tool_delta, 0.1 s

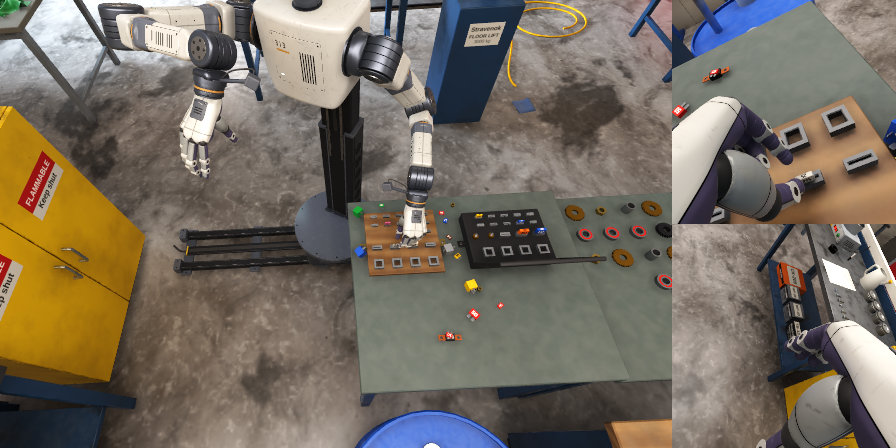R -296 639 562, 0 100 0, -46 0 -89, 96, tips 15 -12 123, 21 106 124, 4 106 125, -13 107 122, -28 104 102. L 166 1074 559, -26 96 -6, -11 4 99, 7, tips 15 -31 124, 16 -62 126, 7 -44 74, -10 -40 66, -21 -39 60. Base. Camera 2019, -3 86 50, 100 4 0

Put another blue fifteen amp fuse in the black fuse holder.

R500500500 L503502519500500500499t500499500i500500500m500500500r500500500l500500500 B500500500
